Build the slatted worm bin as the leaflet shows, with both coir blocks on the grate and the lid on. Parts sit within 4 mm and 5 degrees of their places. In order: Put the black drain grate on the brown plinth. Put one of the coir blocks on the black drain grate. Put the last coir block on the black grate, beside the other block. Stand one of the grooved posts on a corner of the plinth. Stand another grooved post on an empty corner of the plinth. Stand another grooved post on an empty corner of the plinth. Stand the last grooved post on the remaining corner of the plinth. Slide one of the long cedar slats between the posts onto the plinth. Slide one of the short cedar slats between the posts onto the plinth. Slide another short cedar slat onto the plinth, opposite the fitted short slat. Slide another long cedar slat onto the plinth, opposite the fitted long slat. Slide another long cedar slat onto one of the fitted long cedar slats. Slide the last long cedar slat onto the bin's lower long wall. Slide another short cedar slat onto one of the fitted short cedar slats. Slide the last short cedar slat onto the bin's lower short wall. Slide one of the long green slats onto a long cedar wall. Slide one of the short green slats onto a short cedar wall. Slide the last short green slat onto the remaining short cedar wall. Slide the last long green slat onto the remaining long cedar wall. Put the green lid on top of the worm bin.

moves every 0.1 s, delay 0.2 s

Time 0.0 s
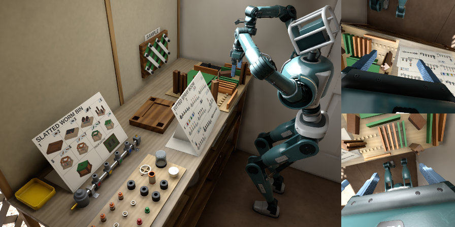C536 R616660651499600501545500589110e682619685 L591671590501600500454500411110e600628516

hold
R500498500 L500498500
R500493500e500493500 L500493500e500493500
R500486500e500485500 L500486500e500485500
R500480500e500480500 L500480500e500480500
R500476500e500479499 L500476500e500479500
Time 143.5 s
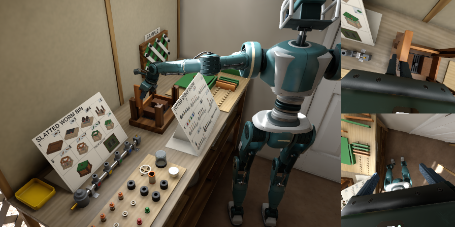C536 R681624643500600501600500495110e738582596 L459692556460590518541500591011e541620507

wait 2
Le501512495
Le501526491
R500500500 Le501531491
Le501531493
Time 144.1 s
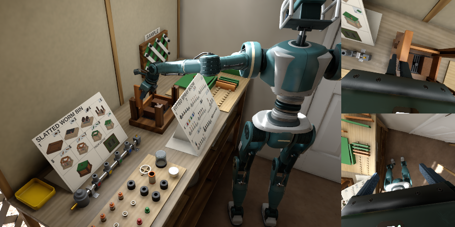C536 R681624644500600501600500495110e738582596 L459692556460590518541500591011e541622506

Le501531495
Le500531497
L500501500e501533499
L500501500500500499500e500533502
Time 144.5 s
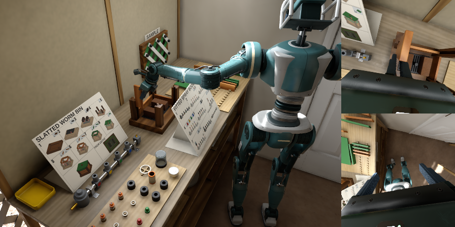C536 R681624644500600501600500495110e738582596 L459692556460590518541500591011e542635502

Le499528504
hold
hold
L500499500
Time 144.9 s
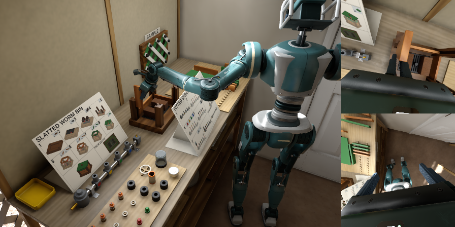C536 R681624644500600501600500495110e738582596 L459693556461590518541500591011e542649503

L501496500499500498500
L502490499497500495500e494494505
L503482498495500490500
L504475499495500487500
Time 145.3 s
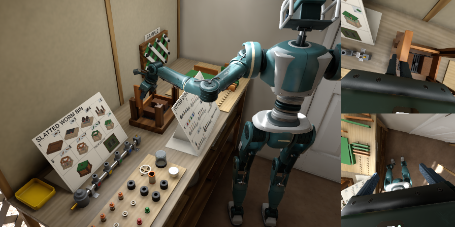C536 R681624644500600501600500495110e738582596 L459692556462591517541500591011e541649503

L504479501496500490500
L504485503497500494500
L509486512498499495500
L515484522498499495500
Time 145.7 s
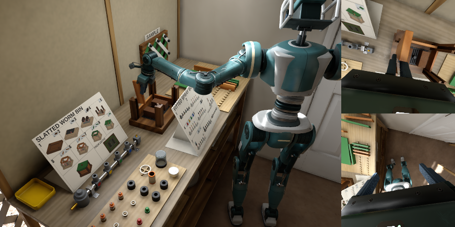C536 R681624644500600501600500495110e738582596 L461683556476597511542500591011e536642508

L522485529498499494500e490494512
L526486534498498492500
L528489535498497491500
L530492535498498490500
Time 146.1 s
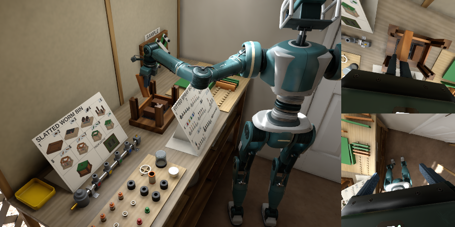C536 R681624644500600501600500495110e738582596 L467677564484598508540499592011e532638512

L531494535498498490500e490487518
L532496535498498490500e491479519
L533498534497498490500e492482519
L533499534497497489500e491485522
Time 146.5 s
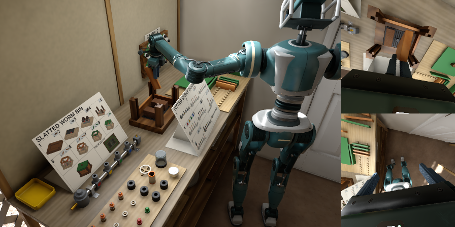C536 R681624644500600501600500494110e738582596 L480673580498600504537497593011e527633520

L534501533498497488500e491489523
L534503533498497488500
L535506533497497488500
L535508532497497487500
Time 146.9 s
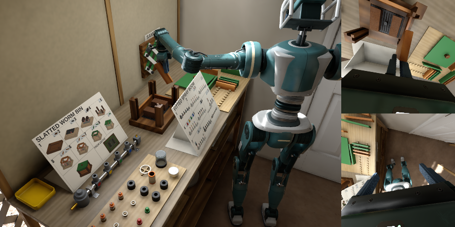C536 R681624644500600501600500495110e738582596 L495672595515599500532495595011e523627529

L535510530497497486500
L535512529497497485500
L535515528496496485500
L533518526496496485500
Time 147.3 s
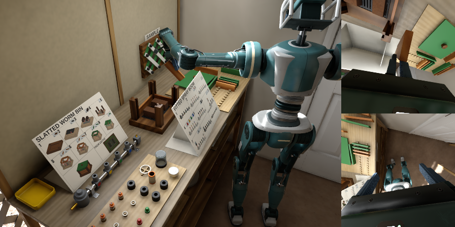C536 R681624644500600501600500495110e738582596 L510676609534594496527494596011e519629541

L531521523497496485500
L528523520497496485500
L526525518496496485500
L523528515496496485500
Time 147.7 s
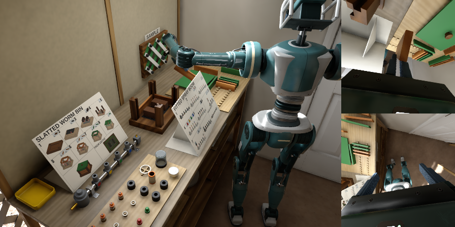C536 R681624644500600501600500495110e738582596 L525684620555583494520494598011e516632552

L520530513497496484500
L517531510497496484500
L514533507496496485500
L512535506496496485500
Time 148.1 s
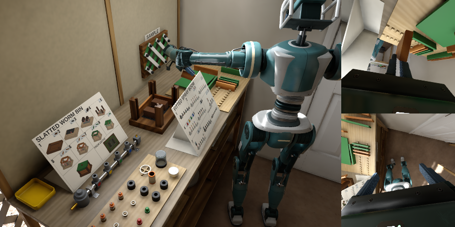C536 R681624644500600501600500495110e738582596 L535696627574567493513496599011e516637562

L508533504497497486500
L505529502498497489500
L503523501498498494500
L502517500499500498500
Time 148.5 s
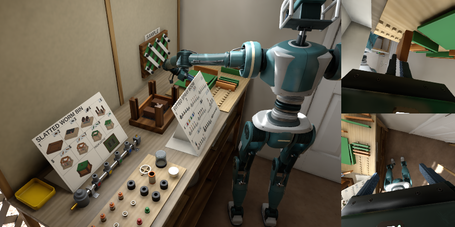C536 R681624644500600501600500495110e738582596 L540710630588548494507499600011e517645574

L501514500
L501512500500500500500
L500509500
L500505500
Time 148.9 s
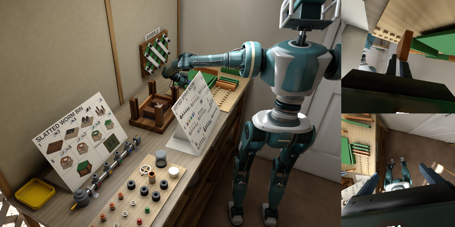C536 R681624644500600501600500495110e738582596 L541719630590542495506500600011e519651579

hold
hold
L500504500
L500508500
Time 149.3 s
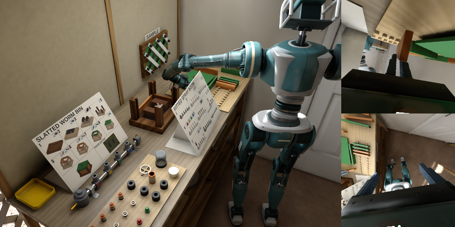C536 R681624644500600501600500495110e738582596 L541721630590542495505500600011e519653580

L500511500
L500511500
L500506500
hold
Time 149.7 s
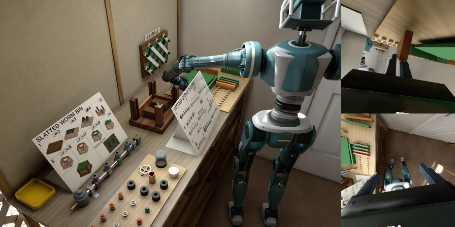C536 R681624644500600501600500495110e738582596 L541725630590542495505500600011e520654581

hold
L500501500
L500503500
L500505500
L500505500
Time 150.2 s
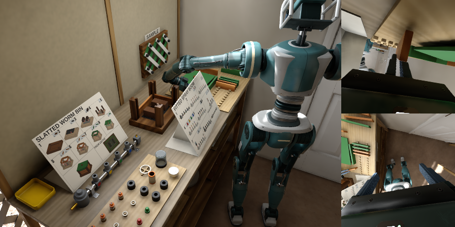C536 R681624644500600501600500495110e738582596 L541726630590543495505500600011e521656582

L500505500
L500504500
L500503500
L500503500
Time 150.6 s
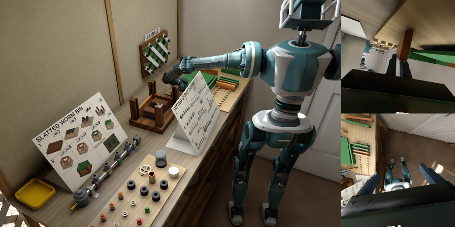C536 R681624644500600501600500495110e738582596 L541728630590542495505500600011e521657583

L500500500
hold
hold
hold
